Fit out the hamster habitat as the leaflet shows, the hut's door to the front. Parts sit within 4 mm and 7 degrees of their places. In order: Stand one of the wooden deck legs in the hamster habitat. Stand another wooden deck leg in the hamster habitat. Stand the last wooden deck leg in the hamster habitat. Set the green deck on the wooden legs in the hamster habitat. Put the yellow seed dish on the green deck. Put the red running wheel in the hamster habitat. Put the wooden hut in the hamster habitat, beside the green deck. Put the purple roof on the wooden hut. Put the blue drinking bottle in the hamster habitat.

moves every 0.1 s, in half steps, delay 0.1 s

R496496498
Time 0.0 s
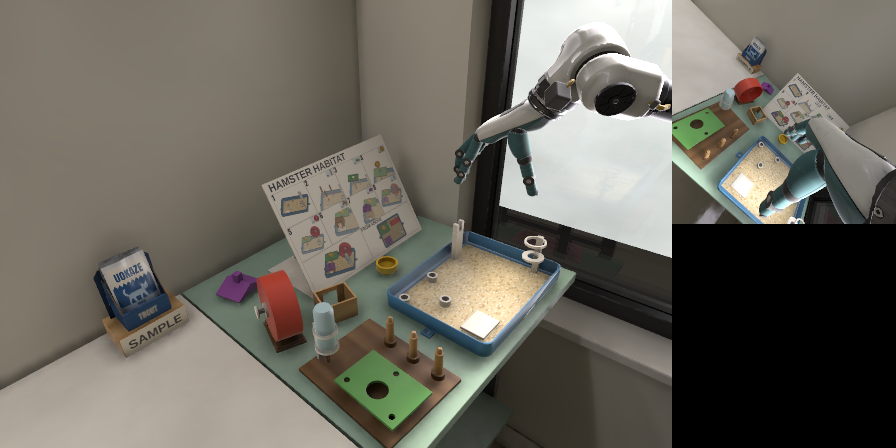C530 R559582420500600500417500556096t515488623i521606624m504606625r487607622l472604602e652562384

Rm500498500
Ri498500500m500481499r500489501l500498501
Ri496500500m500456485r500458494l502476507
Ri495500500m502445462r502437467l506446496
Rm502459456r503450448l507439468
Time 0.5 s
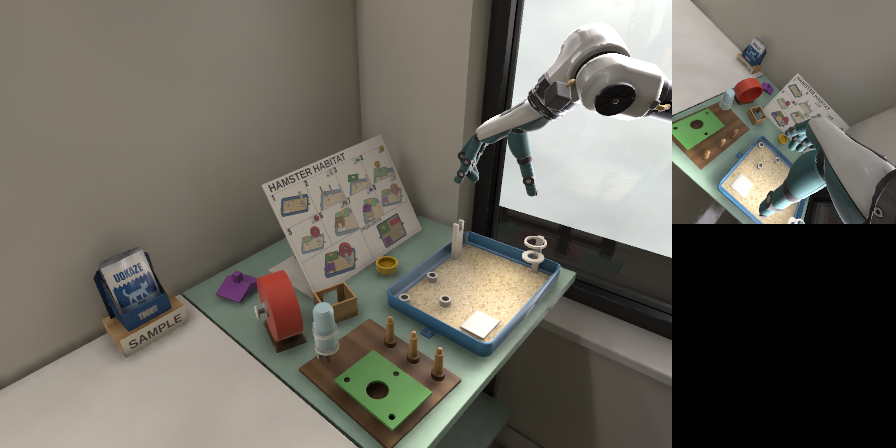C530 R559582420500600500417500556086t515488623i518605624m504572617r487577620l473589608e652562384

Ri498500500m502483469r502477457l505462455
Rl501489465
Rm500499494l500500486
Rt500501500i500499500m500500496r500501495l500501494
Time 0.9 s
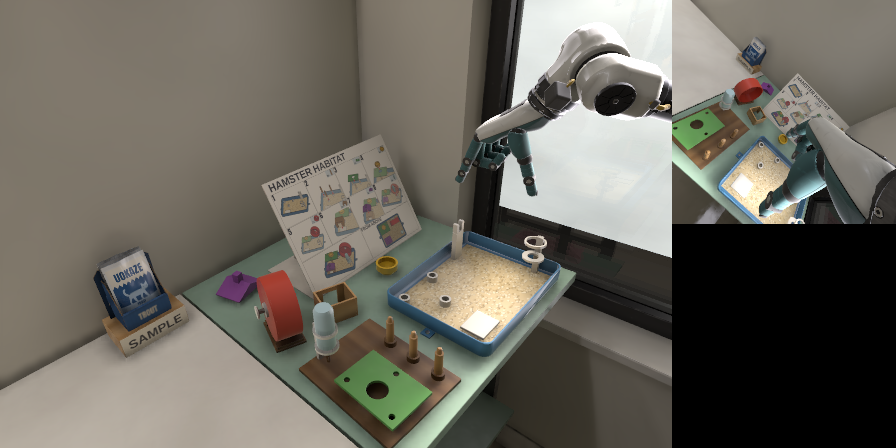C530 R559582420500600500417500556072t515488623i515605624m506544578r490539571l478538563e652562384

R494500501t500512501i500489501m500500497e482546506
R486506499500498500500t500514501i500488501e445604513
R476512498t500515501i500485501
R472516499500496500500t500513500i500486500
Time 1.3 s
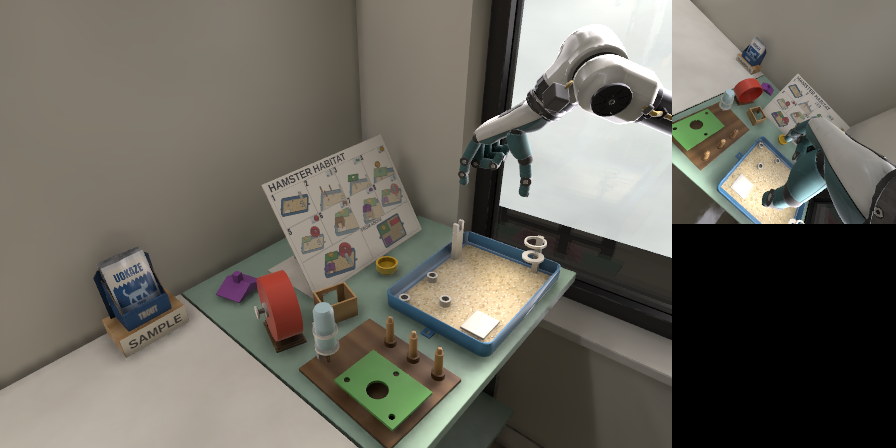C530 R558583420500600499417500556054t515500624i516594625m506544575r490540566l478539560e648570385

R472516499t500513500i500487500
R466526499502496500500t500513500i500488500
R448548499502492502500t500512500i500490500
R428572499502490502500t501512499i501488499m500500499r500500499l501500499
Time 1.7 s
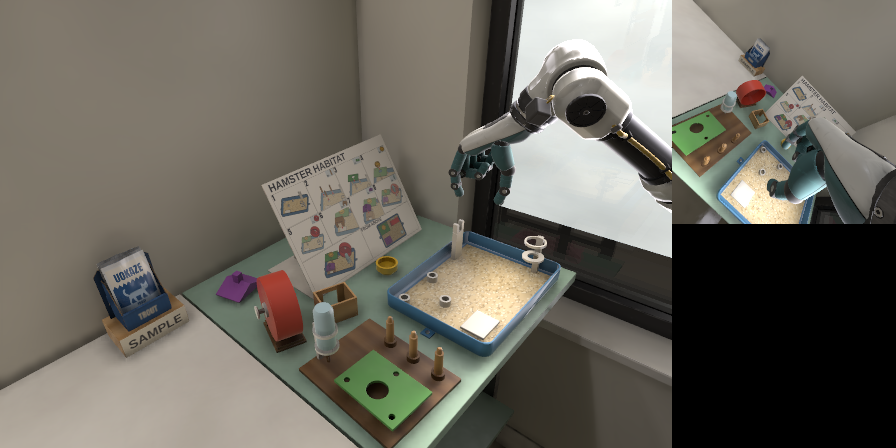C530 R551589420499600500415499553028t515517624i516576625m506544575r490540566l478539560e628593385

R418588500502488502500t500502500i500497500
R416594500502488500500t500502499i500495499
R420598499502486502500t501520495i502479494m500500498r500500498l500500498
R424598499502486502500t500502500i500498500m500500501r500500501l500500501
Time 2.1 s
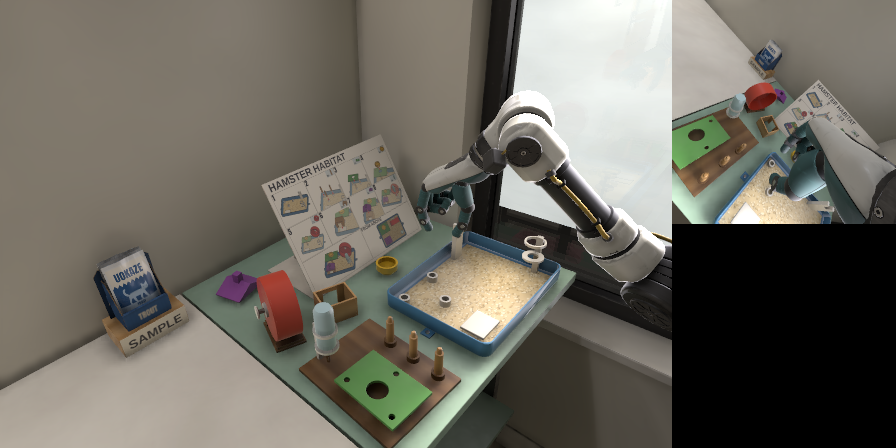C530 R535607421498600500411498546013t516526623i516564624m506544573r490540565l479539559e606611375

R430600501502488504500t500495501i499508502m500500501r500500501l500500501
R434604500502488504500i498514503
R440604500502488502500
R448602499502488502500
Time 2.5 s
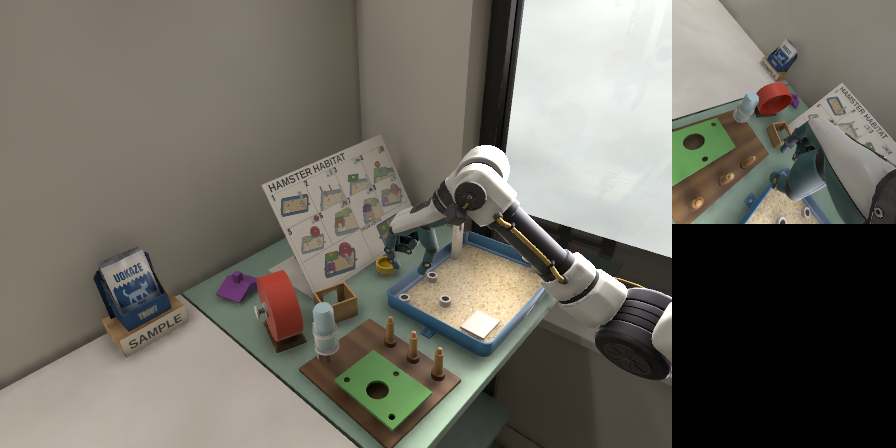C530 R523625421496600500408496539020t515522624i516571625m506544574r490540566l479539560e597618367

R460592498502490502500
R474578498502492504500
R486560499502494504500
R494544499502494502500
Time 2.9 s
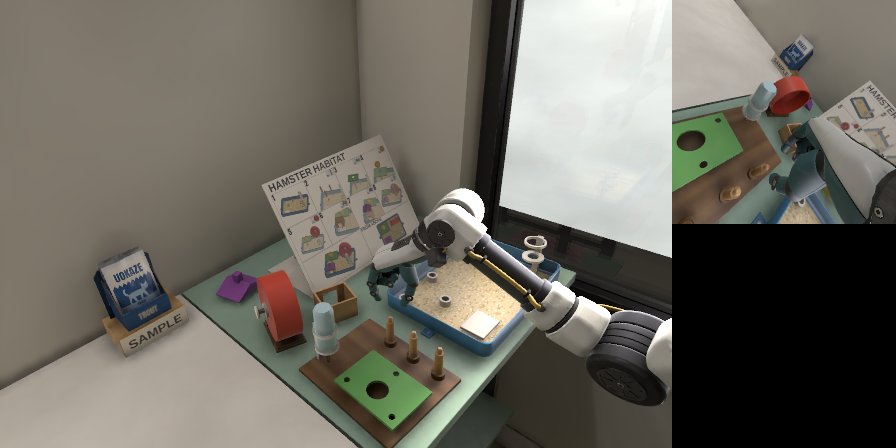C530 R515644422495600501406495532022t515521624i515572625m506544574r490540566l479539560e592623360

R500522498
hold
hold
hold
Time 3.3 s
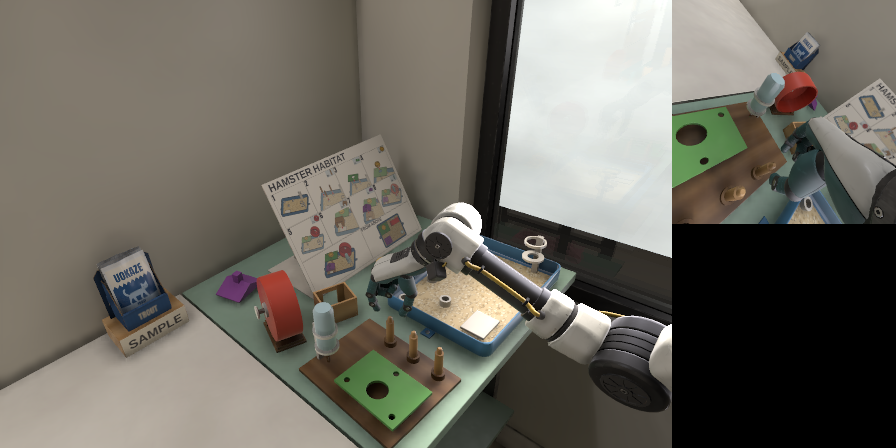C530 R515647422495600501405495531022t515521624i515572625m506544574r490540566l479539560e592623359

hold
hold
R500492496
hold
R500492496
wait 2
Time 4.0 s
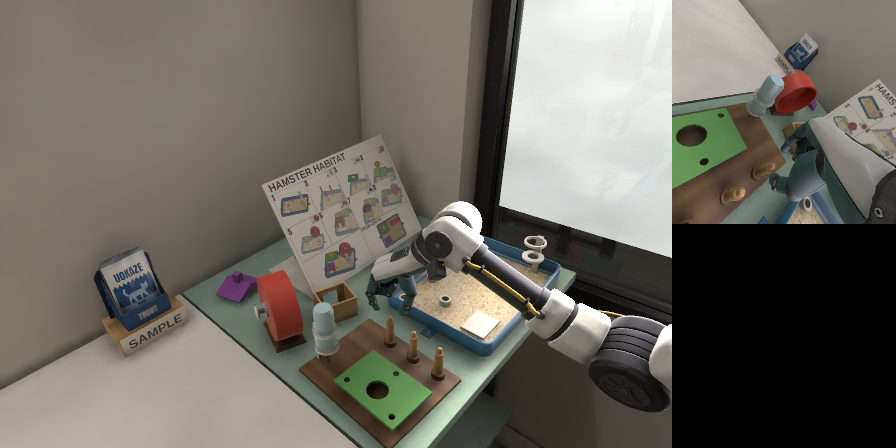C530 R515647422495600501405495531022t515521624i515572625m506544574r490540566l479539560e592623359

hold
R502512498t500505500i500496500
R502528498502500502500
R500534496i500496500
R498522496t500503500i500495500
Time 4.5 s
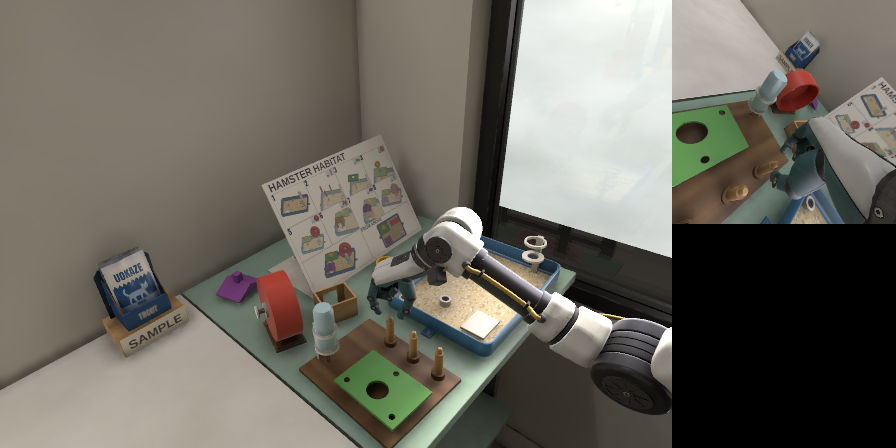C530 R515650422494600502405494531016t516525624i515569625m506544574r490540566l479539560e593624358

R500510496t500503500
Ri500495500
Rt499503500i500495500
Rt499503500i500495500
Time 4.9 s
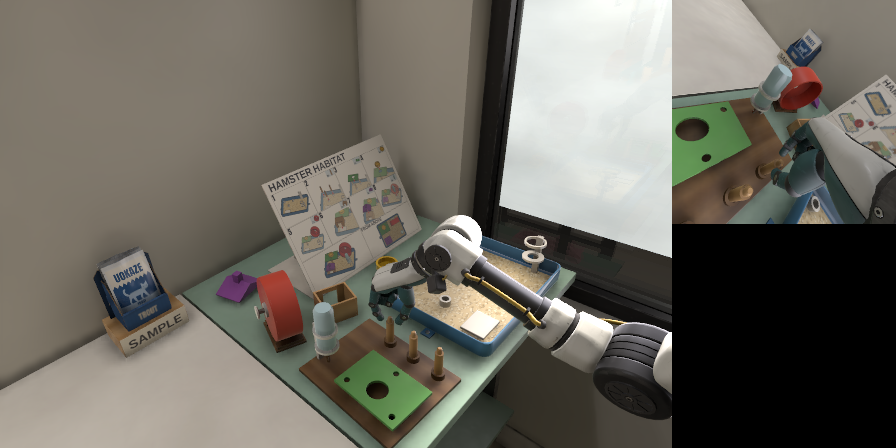C530 R515653421494600502405494531010t515529624i516563626m506544574r490540566l479539560e593625357

R500496498t499504500i500495500
Rt500504500i500495500
Rt500504500i500495500
Rt500504500i501494500
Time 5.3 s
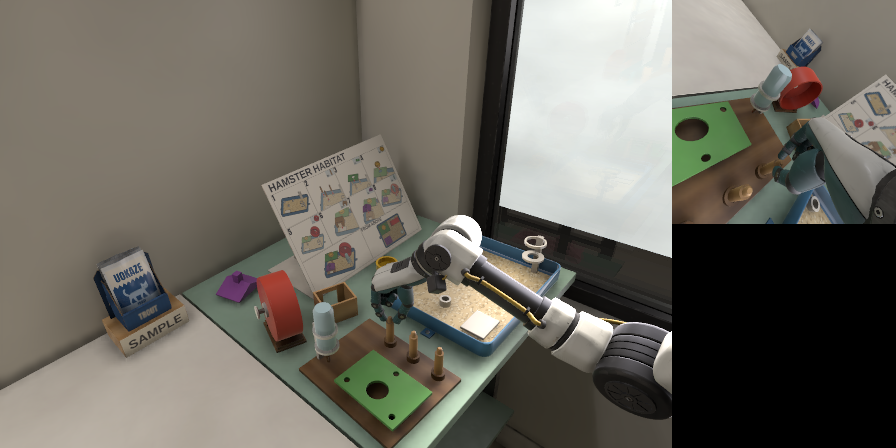C530 R515653422494600502405494531002t515533624i516557626m506544574r490540566l479539560e593625357

Rt500504500i501494500
Rt501503499i501496498
Rt501507498i501492497m500500497r500500497l500500498
Rt501508497i501492496l501500497
